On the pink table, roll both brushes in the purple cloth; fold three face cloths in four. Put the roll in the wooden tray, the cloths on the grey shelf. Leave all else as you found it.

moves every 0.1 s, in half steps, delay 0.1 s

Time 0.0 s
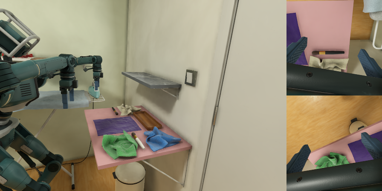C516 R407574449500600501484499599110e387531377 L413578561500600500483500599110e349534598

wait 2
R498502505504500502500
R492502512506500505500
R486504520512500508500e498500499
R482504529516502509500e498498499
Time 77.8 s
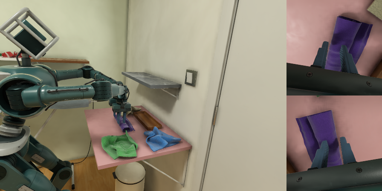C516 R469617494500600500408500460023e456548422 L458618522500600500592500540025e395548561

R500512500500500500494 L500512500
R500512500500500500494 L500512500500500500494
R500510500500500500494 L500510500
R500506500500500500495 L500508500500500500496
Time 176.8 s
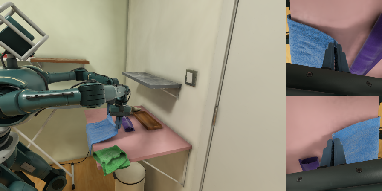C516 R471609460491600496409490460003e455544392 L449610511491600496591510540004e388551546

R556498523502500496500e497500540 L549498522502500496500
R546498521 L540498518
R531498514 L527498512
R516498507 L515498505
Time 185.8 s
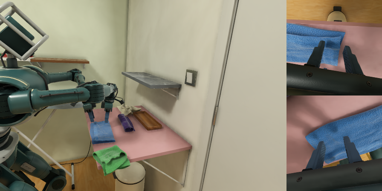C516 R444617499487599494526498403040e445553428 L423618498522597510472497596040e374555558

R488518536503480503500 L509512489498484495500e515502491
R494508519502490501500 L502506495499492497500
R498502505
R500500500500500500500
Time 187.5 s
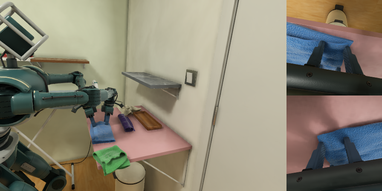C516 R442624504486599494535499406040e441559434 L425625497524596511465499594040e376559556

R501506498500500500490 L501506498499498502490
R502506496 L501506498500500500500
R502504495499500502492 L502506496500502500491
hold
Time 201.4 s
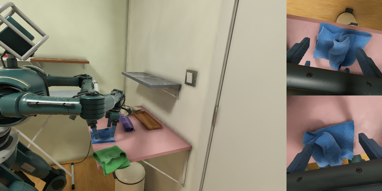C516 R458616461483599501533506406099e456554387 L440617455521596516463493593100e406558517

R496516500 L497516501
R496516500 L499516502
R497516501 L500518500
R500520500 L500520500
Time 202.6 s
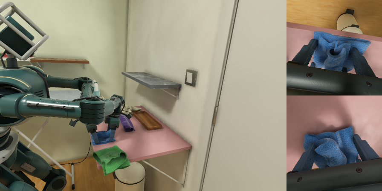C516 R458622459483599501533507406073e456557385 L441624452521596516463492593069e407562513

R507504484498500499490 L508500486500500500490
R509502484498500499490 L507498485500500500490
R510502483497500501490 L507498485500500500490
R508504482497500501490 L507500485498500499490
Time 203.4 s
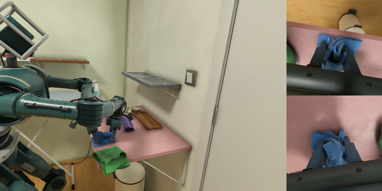C516 R461622454483599501534506406034e456557380 L444623446521596517463492592030e408562508

L501500498500500500497
R501504498498500499497 L500500500
hold
R502504501498500499505 L500502500500500500508
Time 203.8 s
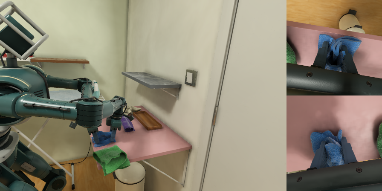C516 R461622453483599501534506406028e456557380 L444623446521596516463492592026e408562507

R501504503 L499502502
R498504505500500500515 L498502505500500500518
R496506509 L495502511
R492506512500500500518 L493504515500500500518
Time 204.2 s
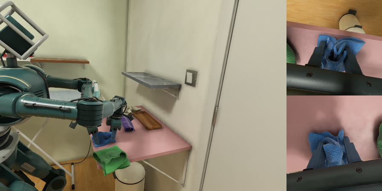C516 R461622454483599501534506406046e456557381 L443623447521596516463492592047e408562508

R492504514 L493504515
R491504516500500500518 L493502515500500500518
R493504516 L493502515
R493504516499500502517 L495502515500500500516
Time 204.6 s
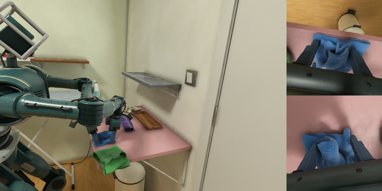C516 R459623457483599501534507406073e456557383 L442624450521596516463492593074e407562512

R490504517 L494502517
R488504521498500499515 L491502520500500500514
R488504521e501494522 L490502522
R490504522500500500509 L491502520500500500510e495492522
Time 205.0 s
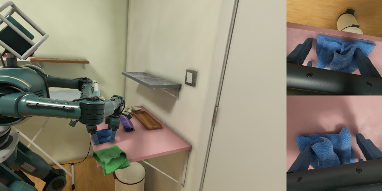C516 R457623461483599501533506406097e456557387 L440624454521596516463492593097e406563516

R493504515 L495500515e496492514
R496502509 L497498507
R496498505 L498496504
R497494503 L498490504
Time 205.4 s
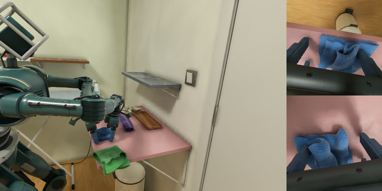C516 R456623463483599501533507406103e456557389 L439624456521596516463492593104e405562518

R499486502 L499484502
R499480502 L499480502
R499476502 L500476500
R500474500 L500474500
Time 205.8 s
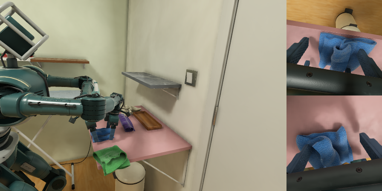C516 R456619464483599501533507406103e456555389 L439620457521596516463493592104e405560519

R500476500 L500478500
R502482501 L500482500
R500490500
hold
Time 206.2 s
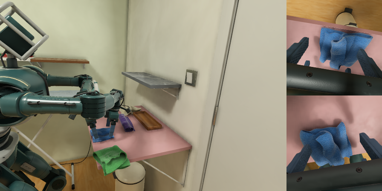C516 R456615464483599501533507406103e456553389 L439616457521596516463493593104e405558519

hold
L500500500
R502500501498500499494 L500500500500500500493
R500500504 L500498504
R497498507498500499484 L499498508498500499483
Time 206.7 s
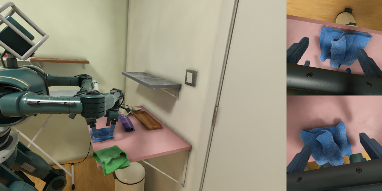C516 R456615464483599500534506406097e456553390 L439616457521596516463492592097e405558519

R495496511 L497496512
R495496515498498499482 L493496515498502499482
R494496517 L494496517498502499500
R494496517498500499482 L494498517496500498482
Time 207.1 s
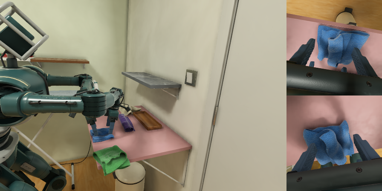C516 R455614466484599499534505406074e456553392 L438615459522596515463494593075e404558522

R493498515496500498500 L495498515
R493500515496500498481 L495498515497500501482
R495500515 L494498517498502499500
R494500517498500499483 L493500516496502498482
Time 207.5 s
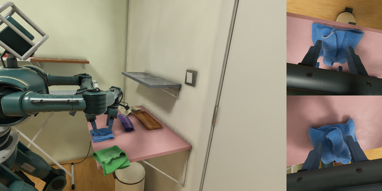C516 R454614470484599497534502406043e455553398 L437614463522597513463496593044e401558528

R494500517496500498500 L493502516
R494502519496498498483 L494502519498500499483
R494502519 L494502519498500499500e487492525
R492504518498500499485 L494504519496500498486e486498522
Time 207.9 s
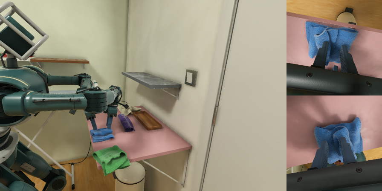C516 R452614474485599494535500406018e455553403 L435615467524597511464498593018e398558533

R494506517498500499500 L493506516e486504520
R495508515496500498491 L493508515498502499491e490504517
R497510507e496502514 L496510509498502499500
R498510504 L500510504
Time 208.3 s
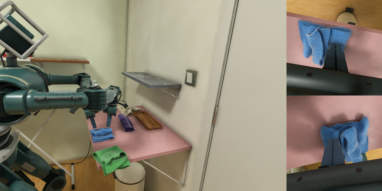C516 R451616477486599492535498406000e454553407 L434616470525597509465500594000e396558536

R501512503 L500514500
R500524500 L500522500
R500526500 L502526501
R500528500 L500528500
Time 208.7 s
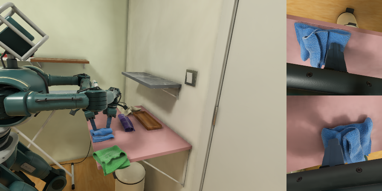C516 R451619477486599492535498406000e453555407 L434620471525597508465501594000e396561536

R500524500 L500524500
R500518500 L500518500
R501514498
L500506500
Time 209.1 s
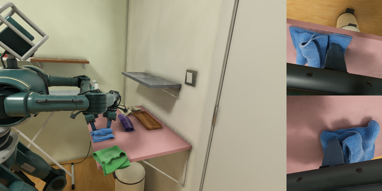C516 R451622477486599492535498406000e453556408 L434624471525596509465501594000e396563536

hold
R500510500
hold
R500508500
hold
R500506500
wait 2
R502508495500500500514 L501506494499500502514
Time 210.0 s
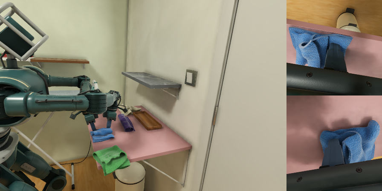C516 R451622477486599492535497406000e453556408 L434624471525596509465501594000e396563536

R502508490500500500521 L502506490499500502521
R503508488 L502504490
R505508489500500500523 L503504493500500500517
R506508487 L503506493
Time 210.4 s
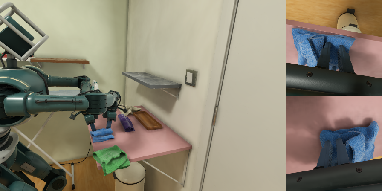C516 R451622476487599493535498406020e454556406 L434624469525597508465501594025e397563535

R506506487497500501512 L503506493499500502508
R506506487 L504506491
R505506489500500500507 L504506491500500500508
R505506489 L504504491
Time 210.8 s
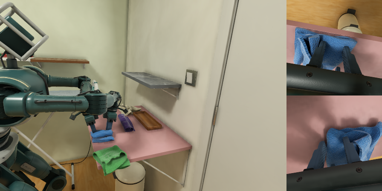C516 R452622474487599492535497406041e454556404 L435624467525597508465501594040e398563533

R505506489500500500508 L503504493499498502508
R505506489 L503506493
R506506487499500502508 L504506491500500500508
R506506487 L504504491
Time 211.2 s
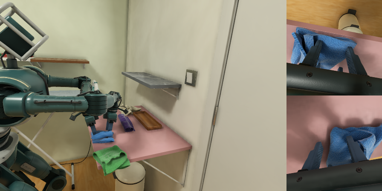C516 R453622473487599492535497406055e455556403 L436624466525597508465501593055e399563531

R503506488500500500508 L504504491501500503508
R502504490 L501504492
R505504489500500500507 L501504492500500500507
R505504489 L504504491
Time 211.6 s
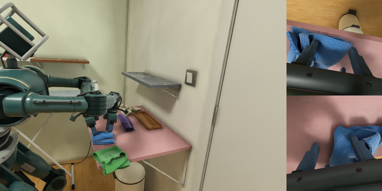C516 R453622471487599492535497406071e455556401 L436624464524597508465501594071e400564530

R505504489501500503508 L504502491500500500508
R503504488 L504502491
R502506490500500500507 L503504493501500503508
R504504491 L503504493
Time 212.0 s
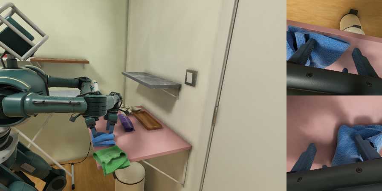C516 R454622469486599492535497407086e455556399 L437624462525597508465502593086e401564528

R505504489500500500508 L501502492502500501507
R505504489 L502502490
R505504489502500501508e502494490 L504502491500500500508
R502504490 L503504493
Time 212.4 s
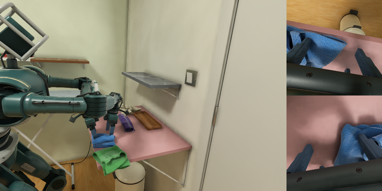C516 R455622467487599492535497407100e455556398 L438624460525597508465501593101e401564526

R502504490 L503504493
hold
L501502498
hold
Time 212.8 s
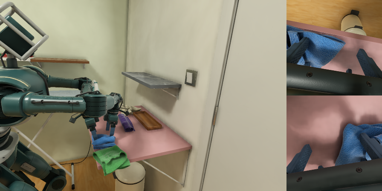C516 R455622466487599492536497407104e456555396 L438624459525597507464502593104e402564526

hold
R502494495505502504491 L502494496507500503493
R504484491508502506482 L501484492511498505485
R505484489511502505500 L502482490511498505500
R504486491511502505480 L501488492509498504485
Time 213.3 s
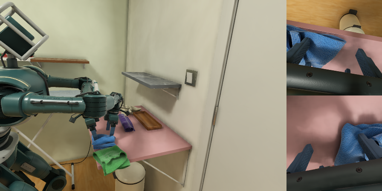C516 R456620465485599496535502406088e456555392 L438622458523597512464497593090e404562521

R505492489 L504492491507498503500
R507496485502500501482 L505496489504498502489
R506498483 L506498487
R506498481500500500481 L506500487500500500489
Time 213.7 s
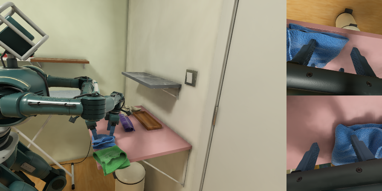C516 R457619462483599500534506406060e456555388 L439621456521596517463492592070e405561517

R508498482 L505500485
R508500482500500500481 L505500485500500500489
R506500483 L505500489
R505500485500500500483 L504500491498500499489
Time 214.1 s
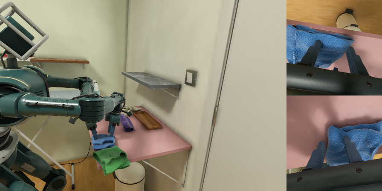C516 R459619458483599500534506406032e456555384 L440621453521596517463492592050e406561514

R504500491 L503500493
R502500495 L502500495
R500502496496500498500 L502502496496502498500
R500504496491500496500 L501504498491504496500
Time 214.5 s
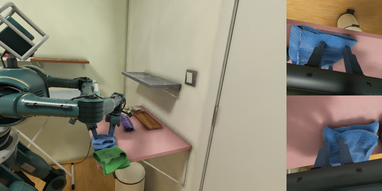C516 R459619456483599500534506406019e456555383 L441621451521596516463493593040e406562514

R501506498489498495500 L500506500489504495500
R500508500489498495500 L498506499491502496500
R501512498489498495500 L498508499491502496500
R498514499489498495500 L498510499489502495500e492502523
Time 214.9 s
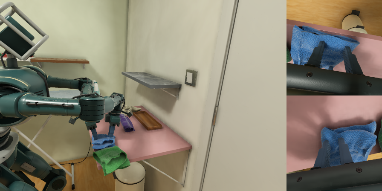C516 R459620455487599492535497406019e456555387 L441622451525597508465501594040e405564518

R497514501491498496500e500496524 L499512502489504495500e491508520
R498514504491498496500 L499512502491504496500e490508522
Le494506513
hold
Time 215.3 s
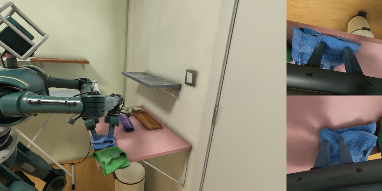C516 R459622456490598485536489407019e456554391 L441624451528596500467509594040e403565522

R498508499 L499504502
hold
R498508499499500502509 L499504502499500502506
R499506502
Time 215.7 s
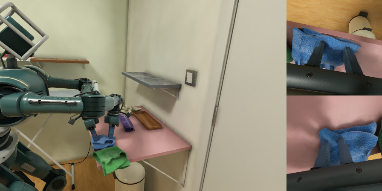C516 R459622456490598484536489407021e456554391 L441624451528596500468510594041e403565522

R499506502502500501515 L502504501502498501511
R498506499 L502504501
R498506499501500503509 L502504501502500501506
L502504501501500503500
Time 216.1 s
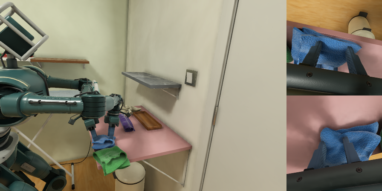C516 R459622456490598485536490407044e456554391 L441624451528596501467509594057e403565522

R500504500502502501509 L502504501501498503506
R500504500 L500504500502498501500
R500504500502500501509 L501504498502500501506
R497504501 L501504498502500501500
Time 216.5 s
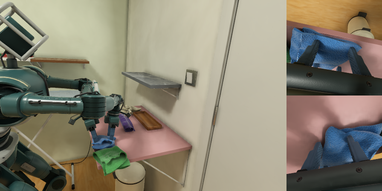C516 R459623457490599486536491407062e456554391 L441624451527596502467508594068e404565521

R499502502501500503509 L500504500502500501506
R499502502 L500504500502500501500
R500502500502500501509 L501504498502498501506
R500502500
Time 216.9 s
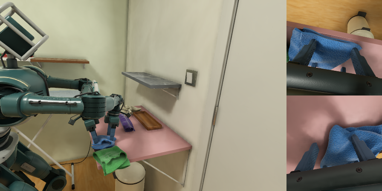C516 R458623457489598487536492407079e456555391 L441624450527596503466507594079e404565520

R499502502502500501509 L500504500503500503506
L500504500
R499502502502500501500
L501502498
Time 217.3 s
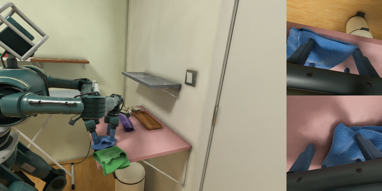C516 R458623457489599488536492407088e456555391 L441624450526596504466506594085e404565519

hold
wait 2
R502502501505502502500 L502500501505498502500
R506502501511502505500 L504498500511496505500
R506502501513502506500 L506498501513496506500
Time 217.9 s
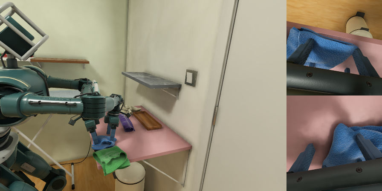C516 R458623458487599490535495407088e456555389 L441624450525597506465503594085e405564517

R505504502511502505500 L507500503511496505500
R505504504507502503500 L506502505507498503500
R505506504 L506504505
R503506508 L504504506
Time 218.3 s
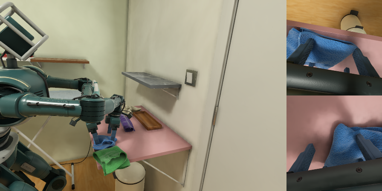C516 R459622458485599496534502406088e456556387 L442623450522597512464496593085e406563514

R502506510 L504504506
R499506513 L504504506
R497506516 L505504509
R496506518 L503502508
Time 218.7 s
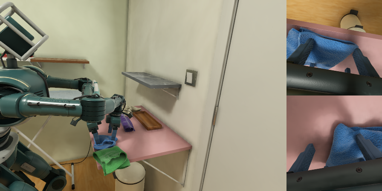C516 R459622460485599496534501406088e456556389 L443623451522597512464497593085e406563515

R495506520 L502502510
R492506523 L501504512
R490506526 L501504512
R489506528e498496523 L499504513
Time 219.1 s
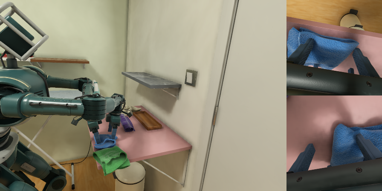C516 R458622464485599496534501406088e456557394 L443623453522597512464497593085e406563517

R489506530e497496525 L499504513
R488506532 L498504514
R488506532 L498504514
R490506522
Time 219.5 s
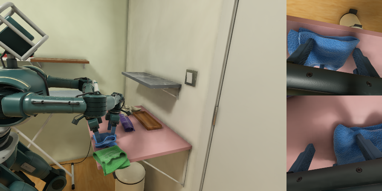C516 R456622470485599496534501406088e455556400 L443623455522597512464497593085e405563519

hold
hold
hold
hold
R499486502 L498482504
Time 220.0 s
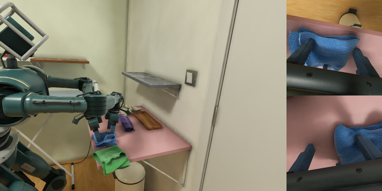C516 R455622472485599496534501406088e455556400 L443623456522597512464497593085e405563519

R501466503504500502497 L498464505502500501497
R503456503503506499500 L497456507502506501500
R505456504501514498494 L496456509502512501500
R508464506502522496500 L495466515504518502500
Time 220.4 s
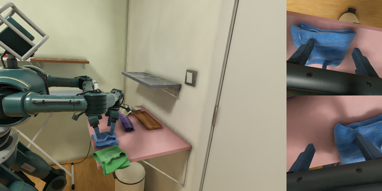C516 R456615472485599497531502405088e455553400 L442616457522597512466496594082e404559521

R510474507501528494491 L495476520505522504495e493474521
R510480507501532494500 L492482523505524504500
R507484508501530494497 L491484529503524503497
R509486509499530493500 L490486533503524503500
